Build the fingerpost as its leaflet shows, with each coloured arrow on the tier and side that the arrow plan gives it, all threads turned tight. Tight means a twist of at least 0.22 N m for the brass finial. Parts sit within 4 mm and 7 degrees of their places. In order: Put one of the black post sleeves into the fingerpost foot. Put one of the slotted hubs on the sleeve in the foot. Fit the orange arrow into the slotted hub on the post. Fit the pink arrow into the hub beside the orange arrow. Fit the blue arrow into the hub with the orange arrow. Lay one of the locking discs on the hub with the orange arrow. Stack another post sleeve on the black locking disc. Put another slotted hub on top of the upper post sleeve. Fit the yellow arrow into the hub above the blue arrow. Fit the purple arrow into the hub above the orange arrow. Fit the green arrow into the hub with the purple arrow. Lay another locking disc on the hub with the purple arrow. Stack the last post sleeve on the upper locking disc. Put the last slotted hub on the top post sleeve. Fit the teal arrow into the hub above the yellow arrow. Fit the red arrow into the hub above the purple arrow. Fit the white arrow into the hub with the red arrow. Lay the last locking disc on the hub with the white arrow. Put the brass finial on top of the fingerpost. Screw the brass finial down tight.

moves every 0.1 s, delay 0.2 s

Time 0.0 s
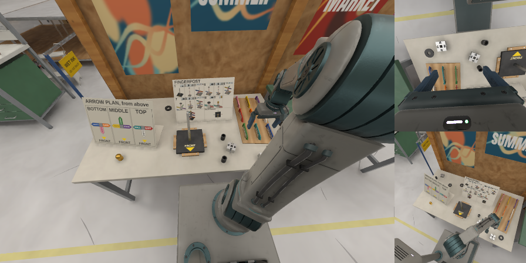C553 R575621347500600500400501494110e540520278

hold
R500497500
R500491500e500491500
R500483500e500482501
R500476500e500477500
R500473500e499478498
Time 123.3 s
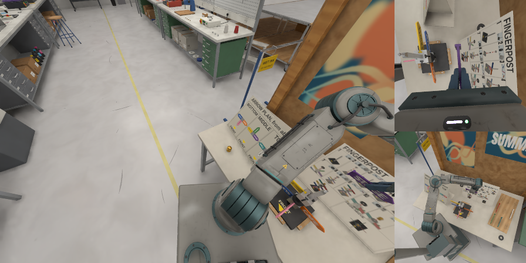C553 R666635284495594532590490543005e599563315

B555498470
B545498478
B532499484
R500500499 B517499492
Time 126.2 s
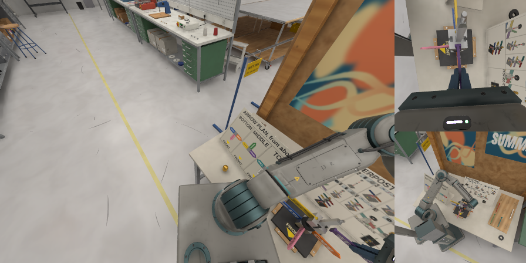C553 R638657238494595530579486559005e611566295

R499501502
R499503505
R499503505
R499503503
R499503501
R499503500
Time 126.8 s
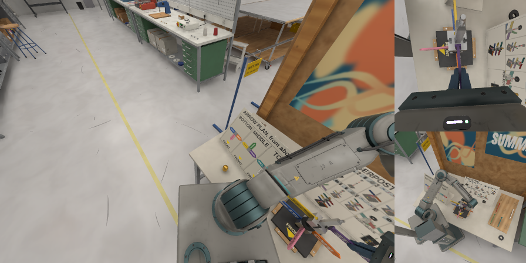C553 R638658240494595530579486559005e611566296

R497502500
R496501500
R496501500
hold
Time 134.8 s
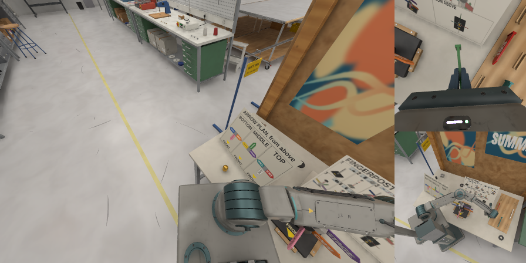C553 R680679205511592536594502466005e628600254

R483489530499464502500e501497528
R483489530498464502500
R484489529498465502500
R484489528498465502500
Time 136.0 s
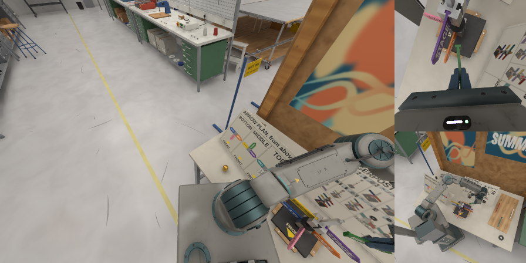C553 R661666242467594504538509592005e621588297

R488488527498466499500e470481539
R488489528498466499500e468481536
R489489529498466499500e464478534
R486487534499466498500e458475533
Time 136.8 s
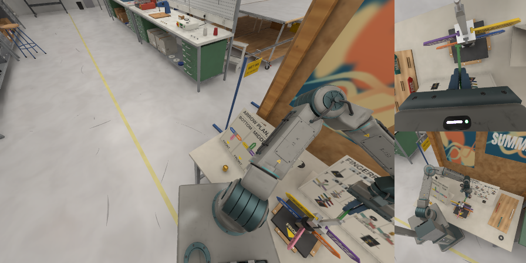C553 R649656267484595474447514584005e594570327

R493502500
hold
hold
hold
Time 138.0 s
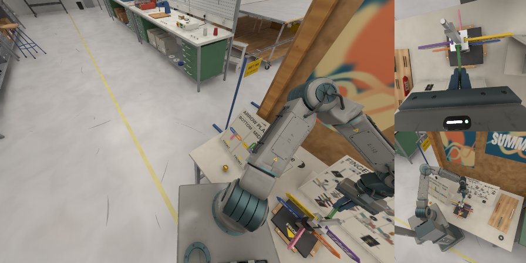C553 R643658268485595474444514582005e586566330

R498504500
R499503500
R498502500
R496502501500499500500
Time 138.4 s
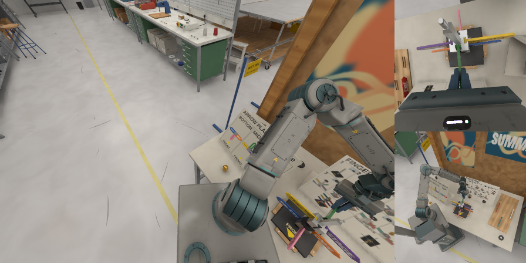C553 R642659267485595474444514582005e587566330

Re497502504
R498501501500500500500
R500502501500501501500
R501503500501501503500
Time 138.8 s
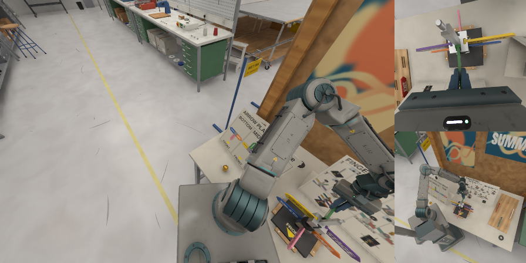C553 R641660268485595473443514581005e586567331

R502504500501500505500
R502504499501500505500
R501503499501500503500
hold
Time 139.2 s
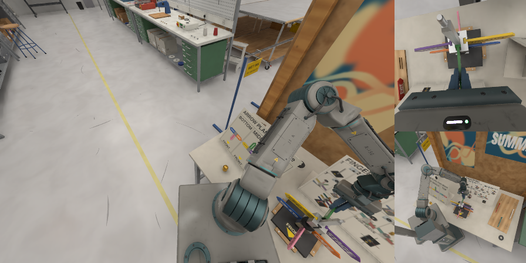C553 R642661268480594474442511581005e588569331

hold
hold
R501503500500500505500
R502508500501499510500
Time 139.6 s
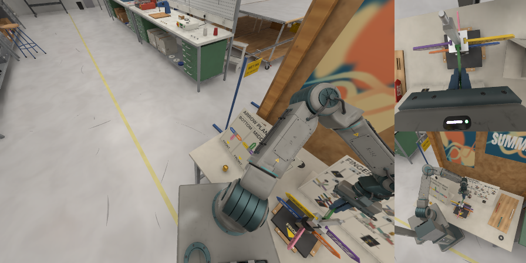C553 R642662267479594475442509581005e590569330

R502511499501499510500
R501511500501500507500
R500510500501500503500
R500511500
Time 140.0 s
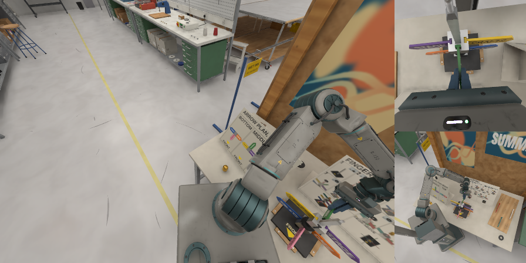C553 R642664267469592475441502581005e595573328

R500509500
R500507500
hold
R500501500
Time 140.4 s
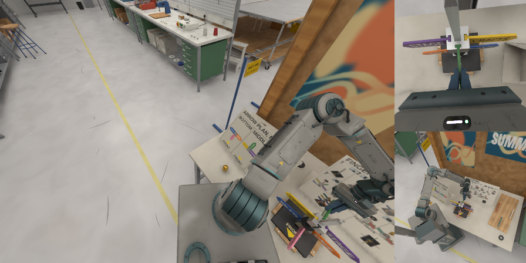C553 R642669267467591476441500581005e598576327

R500501500
hold
R500501500500500500525
hold
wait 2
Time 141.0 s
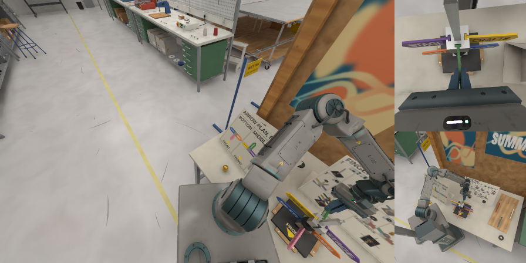C553 R643669267466591476441500581007e598577327

hold
hold
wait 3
R505482506e495495502
R510466514500502500503e491489502
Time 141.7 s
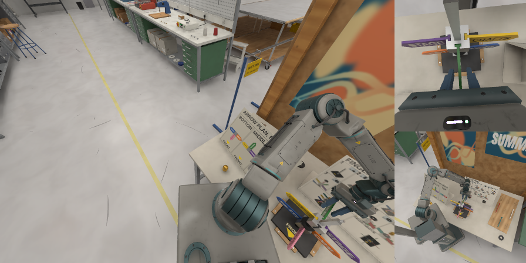C553 R643670267467591476441500581030e598577327

R510463528500512500500e491491503
R506472538499523501500
R503483539499531503500
R501491534499534504505
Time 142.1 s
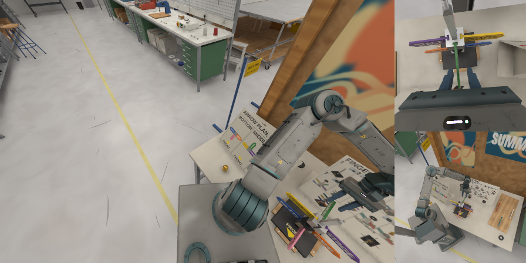C553 R646659273465591478447500585033e596574328

R500495529500535503500e508508497
R500496528500535503503e506507498
R500497529500534503500e505504498
R501497528501534503500e503501498
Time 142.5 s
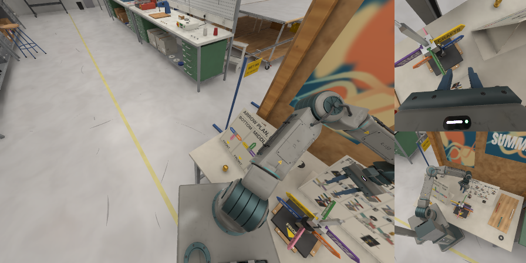C553 R646653288456589495490500600038e597576328

R501497528502534503500e500496497
R501497528502535502505e497485493
R502496529502535502500e494482494
R503496528502534502503e492487499
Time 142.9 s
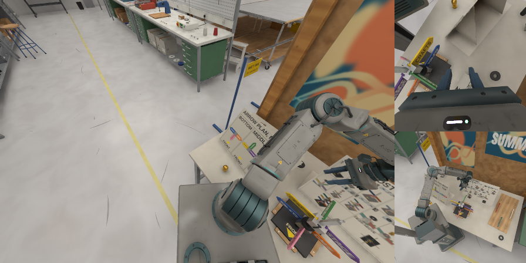C553 R647652300455587518539500592041e598576327

R504498528502534502500e489492505
R505498528503534501500e486492508
R505498527503534501500
R506499526503534501505
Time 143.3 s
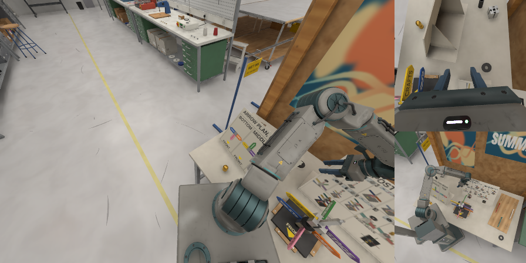C553 R648651312467585541578500562049e594571326

R507501526503534501500
R507502525503534500503e475494515
R508503524503534499500e473496517
R508505523503534499500e471497518
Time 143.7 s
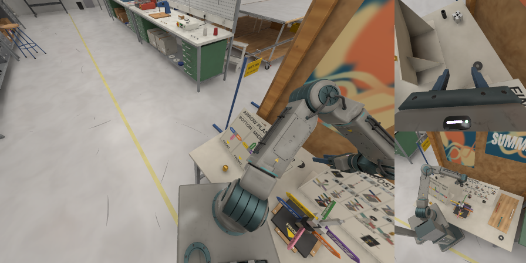C553 R651651323490583555598500518054e587567330

R510507521503534499500e470499518
R510509520502534499505e469502518
R510512518502534498500e468505519
R510514516502534498500e468509520
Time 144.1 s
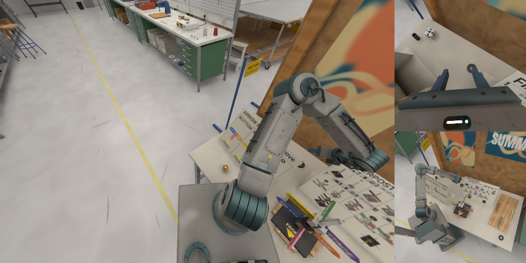C553 R654652332515581557597500474057e575566338

R511516512502534497500e470513520
R511518510502534497505e472516519
R511520507501534497500e474518518
R511520505501534497503e479518515
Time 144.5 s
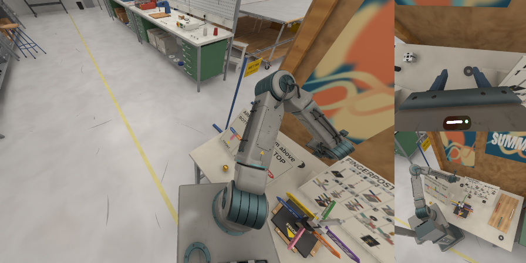C553 R659658339546578543568500427062e563569346

R510521502501534497500
R510523499500535497503
R509524498499535497500
R509523499499534497500
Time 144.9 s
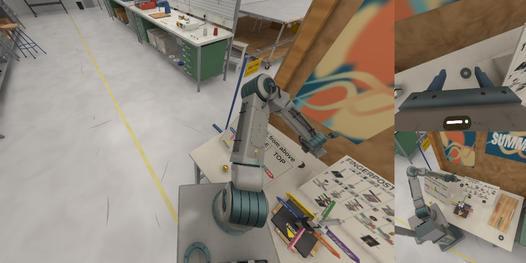C553 R663666341562576521531501405070e555576351

R509522499499533496500
R508522499499534496505
R506530500498534497500e540528495
R506537500498531498500e533544503
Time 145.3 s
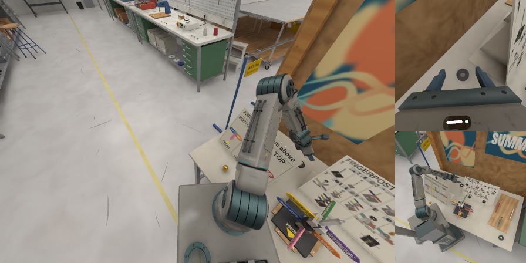C553 R667677341567572484476500403073e568570344

R505542500499521499500e524547506
R503539500499510500500
R501524500500503500500
hold
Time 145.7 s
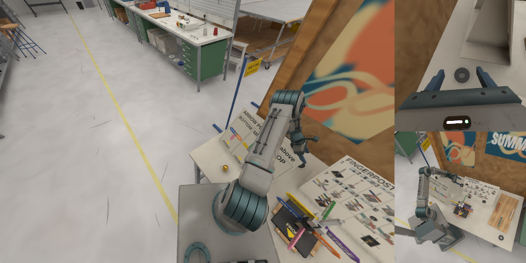C553 R670691341556570456438500422078e583585343

hold
hold
R500500500
hold
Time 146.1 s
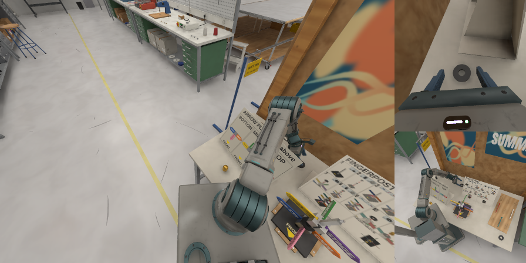C553 R670697341555570454436500423078e585591344

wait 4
R504510496
R507520492
R507525491499500500500
R505520494
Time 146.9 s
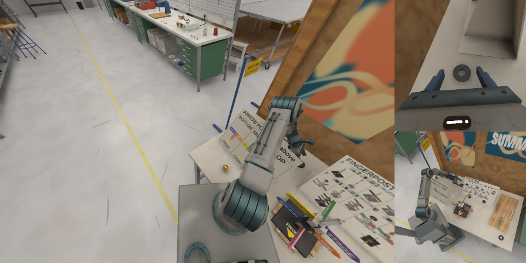C553 R671698341555570454436500423078e585592344

R502512497
hold
hold
R500499501500500500460
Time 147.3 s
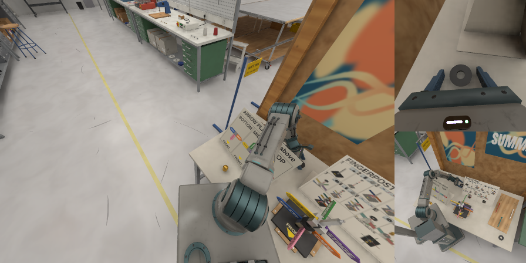C553 R673707338555569453436499423078e588599344

R500500501500500500460
R500500500500500500460
R500500499501500500460
R500500500500500500490
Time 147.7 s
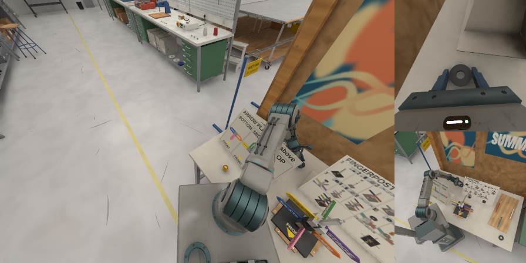C553 R673707338555569453436500423055e588599344

R500500500500500500490
R500500500500500500490
hold
hold
hold
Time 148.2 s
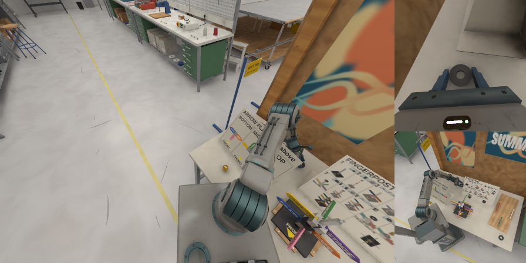C553 R673707338555569454436500423054e588599344

hold
R500481500
R498462500
R493447499500503500500
R486443497500507500500
R480442495500513500500
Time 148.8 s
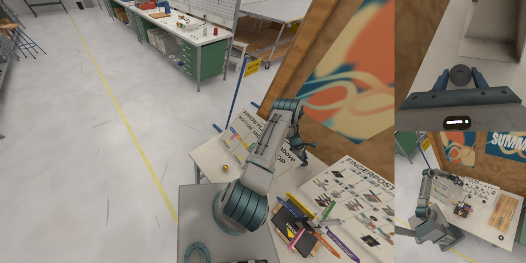C553 R672697338555569454436500423054e587593344

R474444492499517500500
R470446486499519501500e492459482
R469449479499520501500e492460479
R471454468500521500500
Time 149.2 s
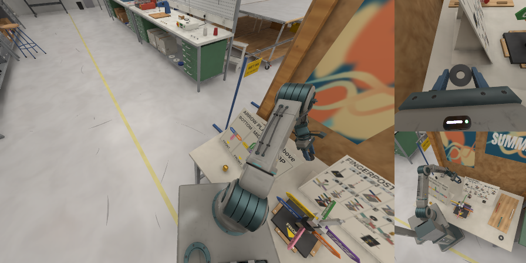C553 R665676336548569446425501434054e582574339

R471460460500521500500
R472465454499521500500e497467472
R473469450499521501500e501469468
R475473447499521501500
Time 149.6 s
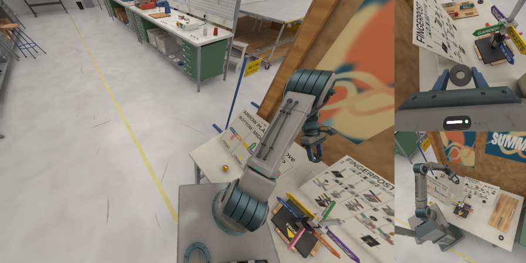C553 R651655321528570434408501461054e578558330

R475476446499521500500
R475477445499520500500
R476478444500520500500
R477479444500519500500
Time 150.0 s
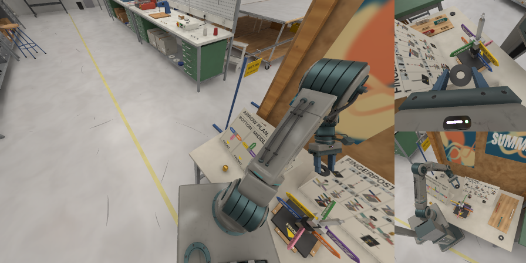C553 R641644300508569429401500489054e577546318

R478480446500516500500
R483485453499510501500
R488490461
R494495477
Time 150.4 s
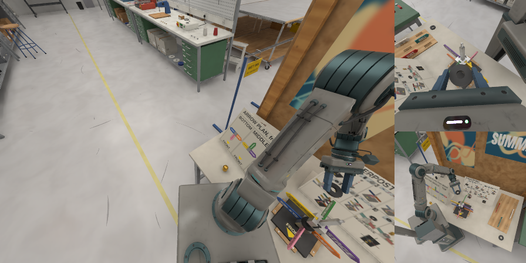C553 R632637279492570429401500512054e574537306

hold
hold
hold
hold
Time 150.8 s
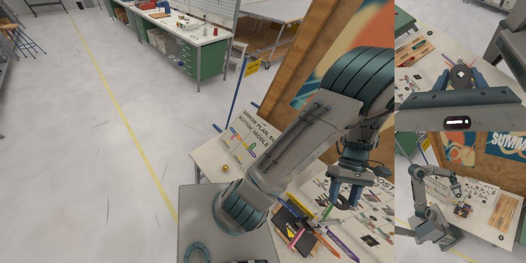C553 R629634269489569429401500515054e572534301

hold
hold
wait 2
R497501482
R495503466
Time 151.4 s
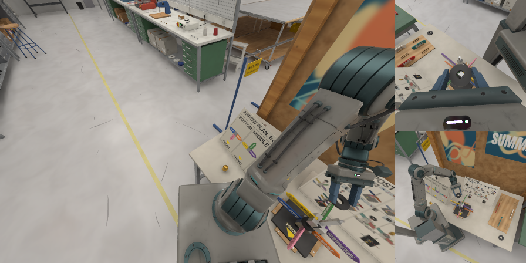C553 R629634269489569429401500515054e572534301

R494507462501500500500
R496511470
R498516484
R499519494
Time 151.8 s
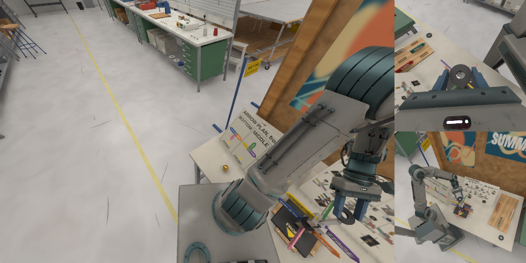C553 R627636258489570429401500515054e572533298

R499523499
R499527500
R500538500
R500545500
